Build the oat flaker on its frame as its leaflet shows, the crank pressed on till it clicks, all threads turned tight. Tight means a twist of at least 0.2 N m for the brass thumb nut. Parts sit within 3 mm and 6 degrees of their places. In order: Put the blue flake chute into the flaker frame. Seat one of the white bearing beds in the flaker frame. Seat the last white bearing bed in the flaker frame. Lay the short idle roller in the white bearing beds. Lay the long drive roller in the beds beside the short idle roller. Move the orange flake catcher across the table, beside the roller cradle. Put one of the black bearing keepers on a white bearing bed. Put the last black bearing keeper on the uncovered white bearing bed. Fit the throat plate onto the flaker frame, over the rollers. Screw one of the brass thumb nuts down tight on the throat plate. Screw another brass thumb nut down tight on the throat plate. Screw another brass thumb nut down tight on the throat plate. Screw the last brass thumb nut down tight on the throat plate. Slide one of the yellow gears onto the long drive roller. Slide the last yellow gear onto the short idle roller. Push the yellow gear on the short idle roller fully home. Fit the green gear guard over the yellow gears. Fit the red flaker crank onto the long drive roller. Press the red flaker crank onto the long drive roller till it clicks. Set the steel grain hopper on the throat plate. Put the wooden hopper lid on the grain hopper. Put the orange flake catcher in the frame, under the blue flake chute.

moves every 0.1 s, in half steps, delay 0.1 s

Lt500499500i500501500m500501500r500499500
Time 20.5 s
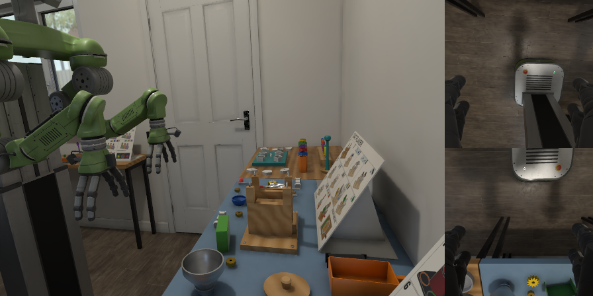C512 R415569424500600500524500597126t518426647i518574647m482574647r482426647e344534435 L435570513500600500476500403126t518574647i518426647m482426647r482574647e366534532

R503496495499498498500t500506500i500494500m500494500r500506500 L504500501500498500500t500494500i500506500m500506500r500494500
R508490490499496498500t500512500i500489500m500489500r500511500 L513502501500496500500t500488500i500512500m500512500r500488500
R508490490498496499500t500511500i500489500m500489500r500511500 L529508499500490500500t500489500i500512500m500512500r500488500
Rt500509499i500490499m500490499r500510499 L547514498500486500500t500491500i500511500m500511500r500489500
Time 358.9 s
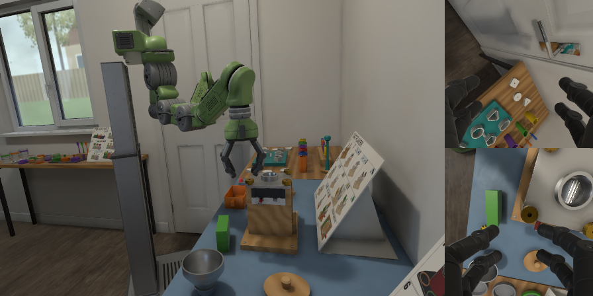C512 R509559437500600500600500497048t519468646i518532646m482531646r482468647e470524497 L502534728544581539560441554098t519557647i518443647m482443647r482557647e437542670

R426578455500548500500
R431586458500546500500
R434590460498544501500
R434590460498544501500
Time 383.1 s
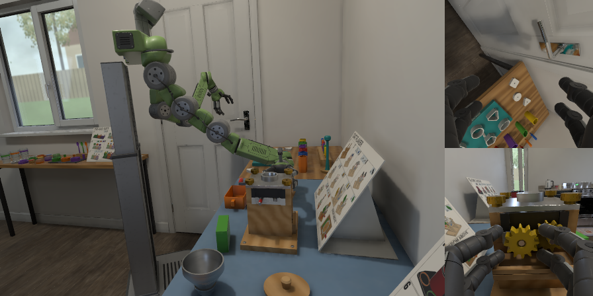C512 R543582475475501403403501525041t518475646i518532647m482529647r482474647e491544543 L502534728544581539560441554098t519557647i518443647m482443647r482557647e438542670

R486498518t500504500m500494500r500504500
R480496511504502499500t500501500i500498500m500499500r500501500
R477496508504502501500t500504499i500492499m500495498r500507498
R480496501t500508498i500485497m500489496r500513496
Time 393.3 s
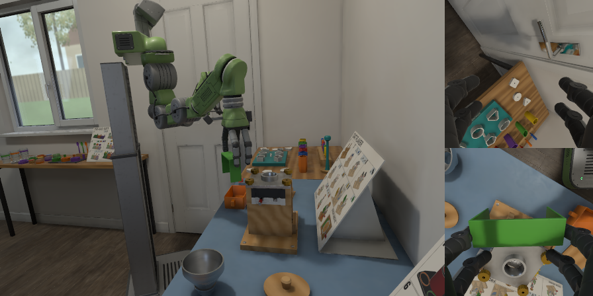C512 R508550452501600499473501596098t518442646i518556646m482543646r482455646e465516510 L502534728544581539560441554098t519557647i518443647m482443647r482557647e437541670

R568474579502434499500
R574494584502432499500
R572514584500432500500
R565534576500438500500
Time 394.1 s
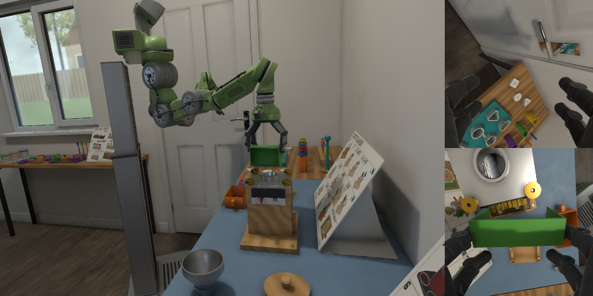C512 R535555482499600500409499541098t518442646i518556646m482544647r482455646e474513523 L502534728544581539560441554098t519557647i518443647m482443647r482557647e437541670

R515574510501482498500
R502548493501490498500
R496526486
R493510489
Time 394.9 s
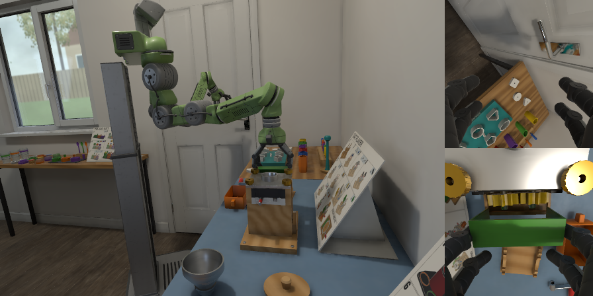C512 R539573484500600501403500526098t518442646i518556646m482544647r482455646e475522524 L502534728544581539560441554098t519557647i518443647m482443647r482557647e437542670

R496498493498502499500
R494500485
R491500482
R490500478
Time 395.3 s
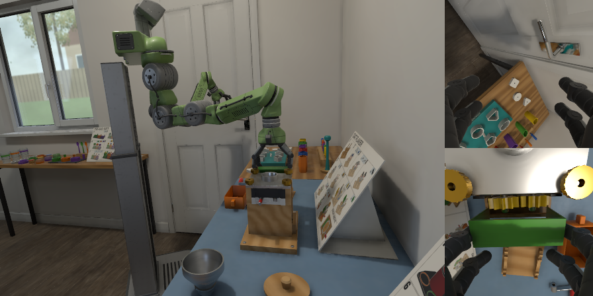C512 R539573482501600500404501527098t518442646i518556646m482544647r482455646e475522524 L502534728544581539560441554098t519557647i518443647m482443647r482557647e437542670

R490504478
R494506485
R498506494
R499504498498500501500
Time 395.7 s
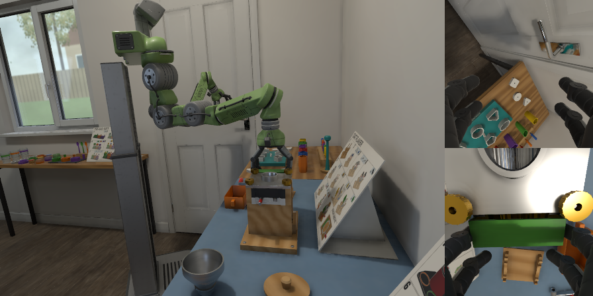C512 R538574478500600500404500527098t518442646i518556646m482544647r482455646e475522522 L502534728544581539560441554098t519557647i518443647m482443647r482557647e437542670

R498502501
R496502501
R494504502
R496508501
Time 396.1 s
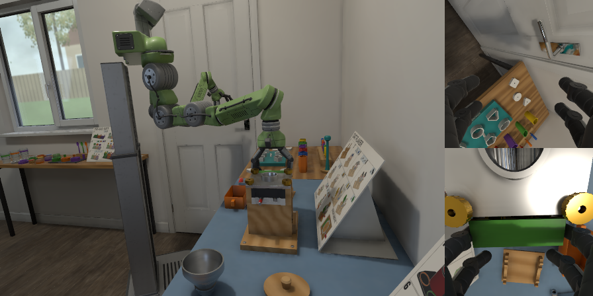C512 R538575478500600499404500527098t518442646i518556646m482544647r482455646e475523522 L502534728544581539560441554098t519557647i518443647m482443647r482557647e438542670

R498510501
hold
hold
hold
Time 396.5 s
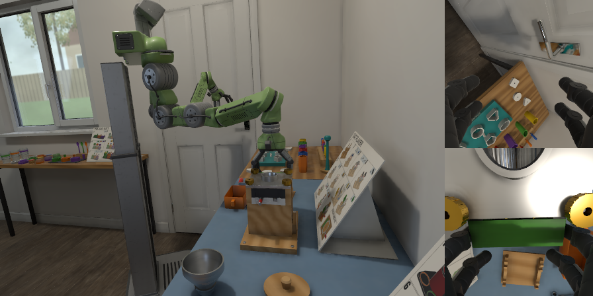C512 R538577478500600499404500527098t518442646i518555646m482544647r482455646e475524522 L502534728544581539560441554098t519557647i518443647m482443647r482557647e437542670

Rt500504500i500494500
Rt500501500i500500501
Rt500499500i500501500m500501500r500499500
Rt500498500i500502500m500502500r500498500
Rt500498500i500502500m500503500r500497500
Rt500497500i500503500m500504500r500496500
Rt500495500i500507500m500513500r500487500
Rt500497500i500507500m500515500r500486500
Rt500501501i500504500
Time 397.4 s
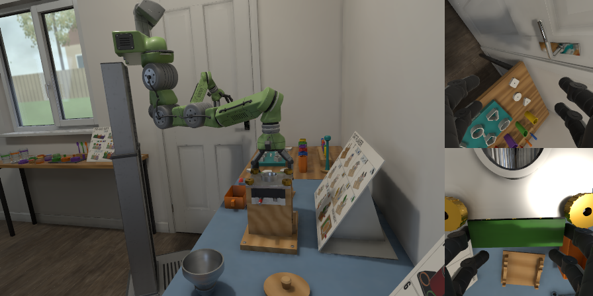C512 R538577478500600499404500527108t518437646i518560646m482550647r482449647e475524522 L502534728544581539560441554098t519557647i518443647m482443647r482557647e438542670

Ri500499501
Ri500497500
Rt500501500
Rt500497500i500503500m500505500r500495500
hold
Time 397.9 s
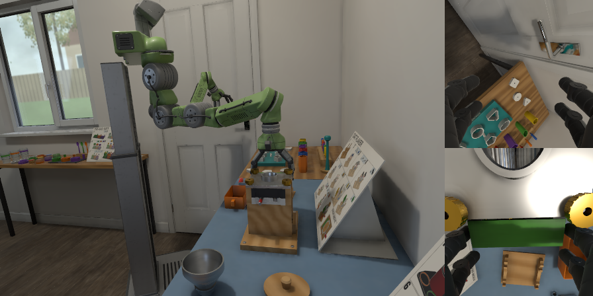C512 R538577478500600499404500527108t518438647i518562647m482561647r482439647e475524522 L502534728544581539560441554098t519557647i518443647m482443647r482557647e438542670

Rt500497500
hold
R498494501
R498484501
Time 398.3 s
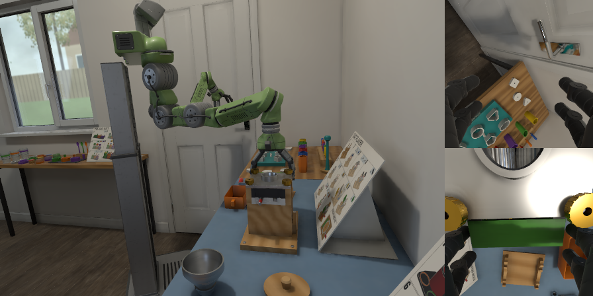C512 R538577478500600499404500527116t518434647i518566647m482566647r482434647e475524522 L502534728544581539560441554098t519557647i518443647m482443647r482557647e438542670

R498466501
R498446501
R496442501
R497454503
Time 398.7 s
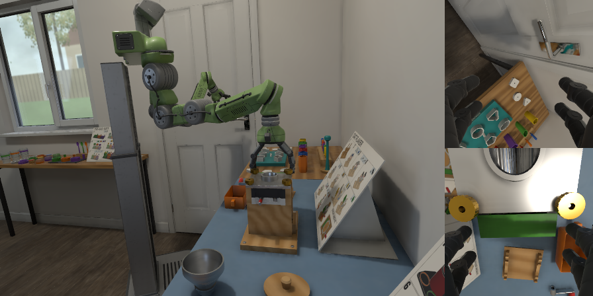C512 R538569478500600499404501527116t518434647i518566647m482566647r482434647e475521522 L502534728544581539560441554098t519557647i518443647m482443647r482557647e438542670

R496474501
R498488501
hold
hold
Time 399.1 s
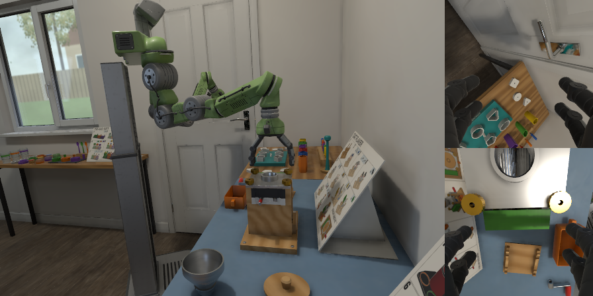C512 R537564478500600499404500527116t518434647i518566647m482566647r482434647e475517522 L502534728544581539560441554098t519557647i518443647m482443647r482557647e438542670

hold
R496500509500506500500t500506500i500495500m500495500r500506500
R492502519500516500500t500512500i500489500m500489500r500511500
R489506536499534498500t500512500i500488500m500488500r500512500
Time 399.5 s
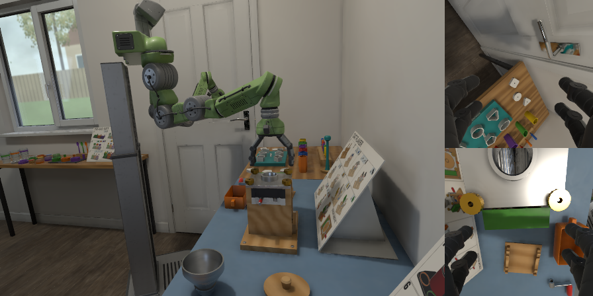C512 R537564479500600499405500530110t518437647i518563647m482563647r482437647e475517522 L502534728544581539560441554098t519557647i518443647m482443647r482557647e438542670

R485510554501550498500t500508500i500488500m500489500r500512500
R479514570502562499500t500504500i500488500m500488500r500512500
R477516578501572502500t500503500i500488500m500488500r500512500
R476518583501576502500t500505500i500488500m500488500r500512500
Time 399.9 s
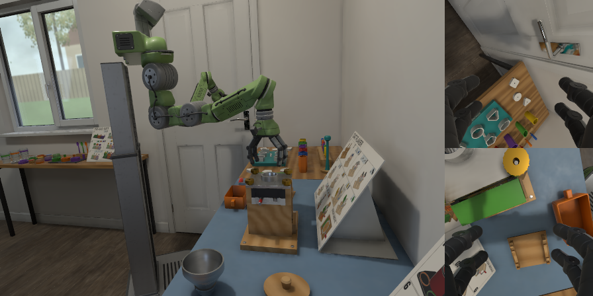C512 R534567490501600499422501563084t518448647i518548647m482549647r482452647e470523528 L502534728544581539560441554098t519557647i518443647m482443647r482557647e438542670

R477518585502578499500t500507500i500488500m500488500r500512500
R476518583502578499500t500509500i500488500m500488500r500512500
R476518583502578501500t500509500i500488500m500488500r500512500
R476520583502578501500t500509500i500494500m500490500r500506500e464520534
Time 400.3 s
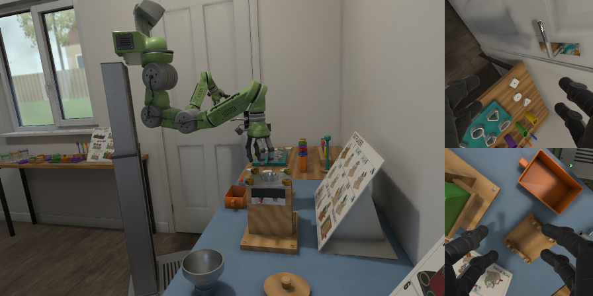C512 R530571508501600498468502595062t518457647i518534647m482535647r482466647e463531537 L502534728544581539560441554098t519557647i518443647m482443647r482557647e438542670

R477522585502578499500t500512500i500495500m500495500r500505500e465520532 Le500496500
R476522583502578499500t500512500i500496500m500496500r500504500
R476526583504578501500t500503500i500493499m500493499r500507499e465520526
R478526582504578501500t500515496i500474492m500475492r500526492e463510524
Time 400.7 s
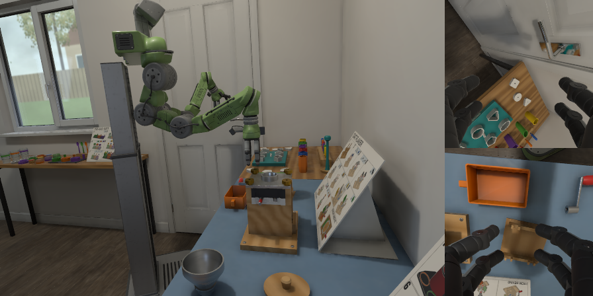C512 R525575525501600498523501597042t518470647i518527647m482527647r482473647e455537544 L502535728544581539560442554098t519557647i518443647m482443647r482557647e437542670

R476528583502578499500t500504500i500499500m500501500r500501500e464512522
R476530581502578499500t500514497i500487496m500488496r500513496
R476530583502580499500t500496502i500513504m500513504r500487504
R478532582502580499500i500509502m500509502e478522512
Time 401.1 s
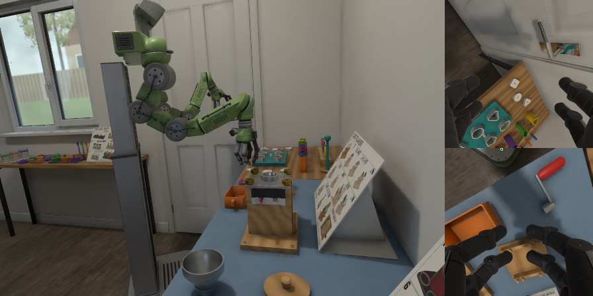C512 R521581543501600499571500570018t518481645i518515644m482515644r482485644e448541549 L502534728544581539560441554098t519557647i518443647m482443647r482557647e437542670

R478532582502578499500
R476530581502578499500
R478532580502578499500i500502500r500498500
R480536574504572499500
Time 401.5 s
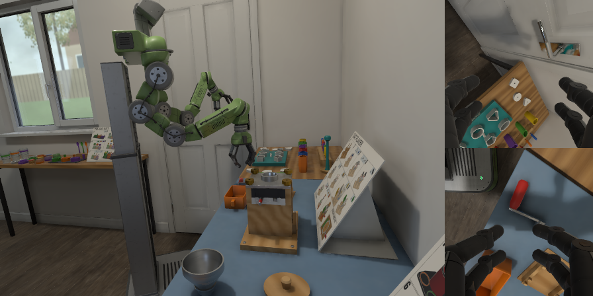C512 R516588560501600498598500521035t518474647i518525646m482526646r482474647e443547551 L502534728544581539560441554098t519557647i518443647m482443647r482557647e437541670

R482540565504562499500
R487546538502540499500
R495548514
R498530501502504499500
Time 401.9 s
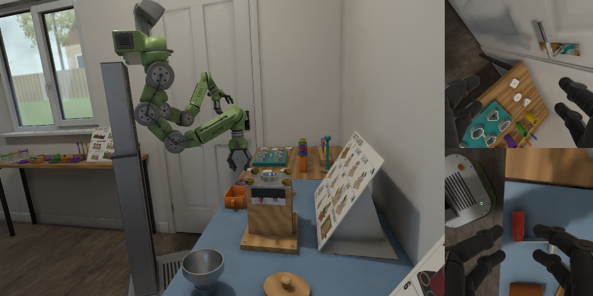C512 R514597571501600499599499484036t518474647i518526646m482526647r482474647e442554552 L502534728544581539560441554098t519557647i518443647m482443647r482557647e437541670

R499510498
R498500499502500499500
hold
R498502499
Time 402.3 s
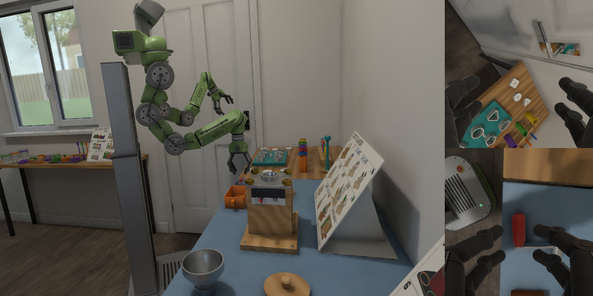C512 R514600571501600500599499484036t518474647i518526646m482526647r482474647e441557552 L502534728544581539560441554098t519557647i518443647m482443647r482557647e437541670

R499520498
R500540500
R499550498
R499548498t500503500i500498500m500497500r500503500
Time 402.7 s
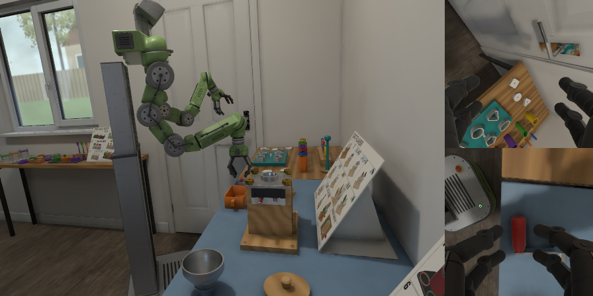C512 R514605571500600500599500484036t518474647i518526646m482526647r482474647e441558552 L502534728544581539560441554098t519557647i518443647m482443647r482557647e437541670

R499536498500500500500t500509500i500492500m500492500r500509500
R498524499t500513500i500488500m500488500r500512500
Rt500512500i500488500m500488500r500512500
R498502499t500501500i500495500m500495500r500506500
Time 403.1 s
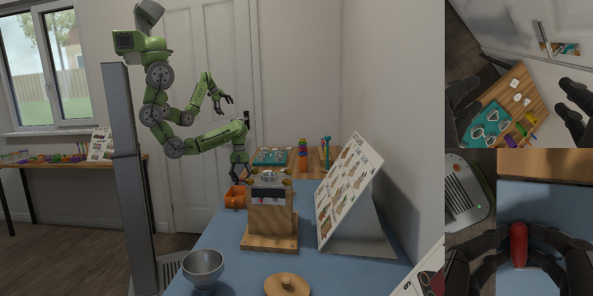C512 R514612571500600500599500484019t518483647i518518647m482518647r482482647e440560551 L502534728544581539560441554098t519557647i518443647m482443647r482557647e437541670

Rt500508496i500489495m500490495r500511495
Rt500523488i500469483m500469483r500531483
Rt500536478i500455468m500454468r500546467
Rt500538475i500452463m500451463r500549462
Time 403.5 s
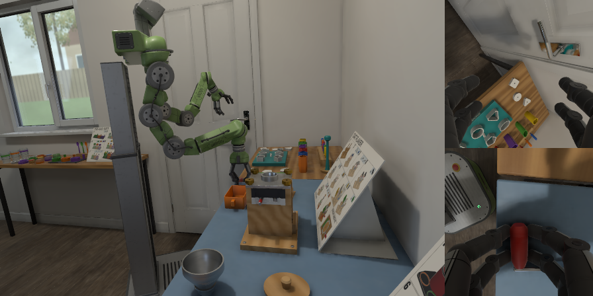C512 R514612571500600500599500484015t518485646i518516646m482516646r482485646e440561551 L502534728544581539560441554098t519557647i518443647m482443647r482557647e437541670

Rr500548463
Ri500452464r500547464
Rt500535477
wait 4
R499500498
hold
hold
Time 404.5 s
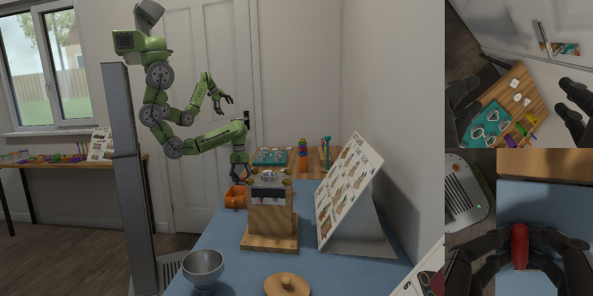C512 R514613571500600500599500484014t518487646i518516646m482516646r482486646e440561551 L502534728544581539560441554098t519557647i518443647m482443647r482557647e437541670

hold
R498482499
R499462498
R506438500501490498500
R515422502502476493500
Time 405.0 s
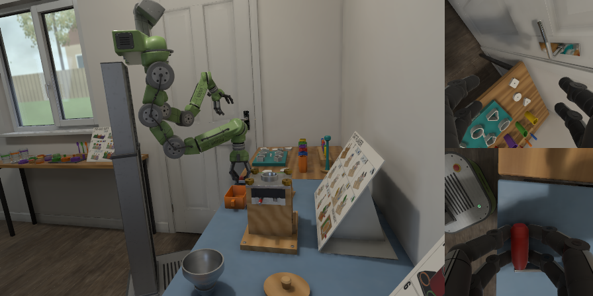C512 R514609571500600500599500484014t518487646i518516646m482516646r482486646e440560551 L502534728544581539560441554098t519557647i518443647m482443647r482557647e437541670

R526414505501456487500
R537416509500438484500
R542420512497430482500e525466508 Le500502500
R544420511495428481500
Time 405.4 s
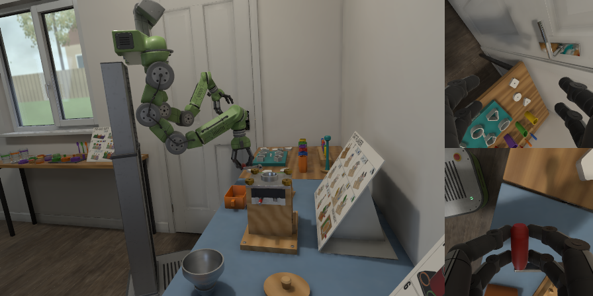C512 R519593573508600502599492513014t518487646i518516646m482516646r482486646e444555552 L502534728544581539560441554098t519557647i518443647m482443647r482557647e437541670

R544420511494428479500
R544420511492430477500
R544418511490430478500
R544418511486430477500
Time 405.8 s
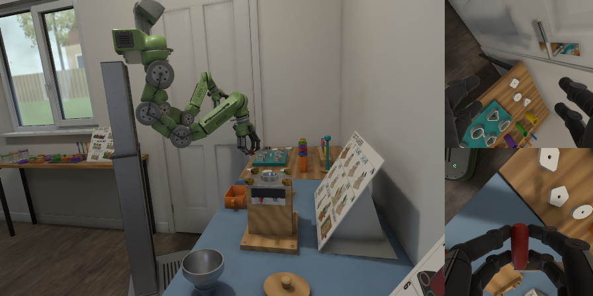C512 R529576575521598505578480560014t518487646i518516646m482516646r482486645e449549554 L502534728544581539560441554098t519557647i518443647m482443647r482557647e437541670

R544420509483432475500
R542422510483434475500
R537428509484440477500
R531438508485450481500
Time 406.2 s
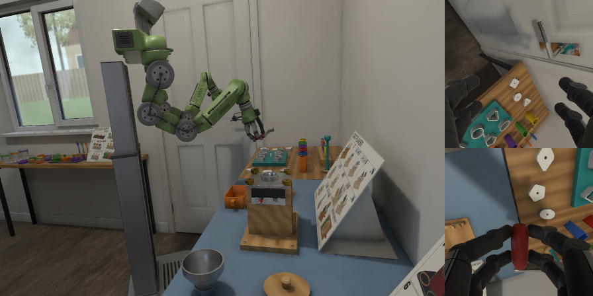C512 R539560578533594508536480591014t518487646i518516646m482516646r482486645e455542556 L502534728544581539560441554098t519557647i518443647m482443647r482557647e437541670

R522456505488464487500
R513472503494478491500
R504488501497490495500
hold
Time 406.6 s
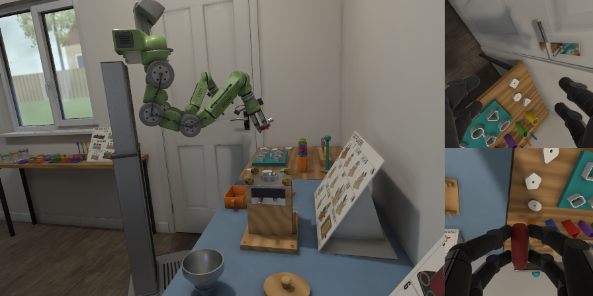C512 R545550579540591510507486599014t518487646i518516646m482516646r482486645e459538557 L502534728544581539560441554098t519557647i518443647m482443647r482557647e437541670

hold
hold
B499498500
B497494498
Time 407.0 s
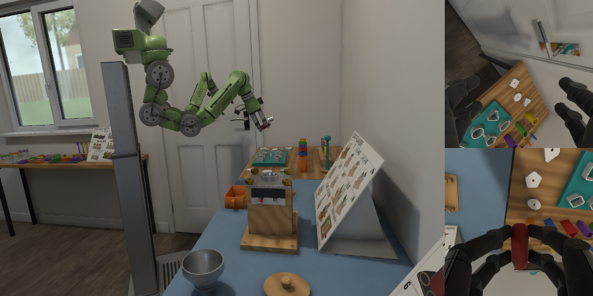C512 R545550579541591510506486599014t518487646i518516646m482516646r482486645e459538557 L502534728544581539560441554098t519557647i518443647m482443647r482557647e437541670

B494486496
B491478494
R497498488 B488470492
B485464489
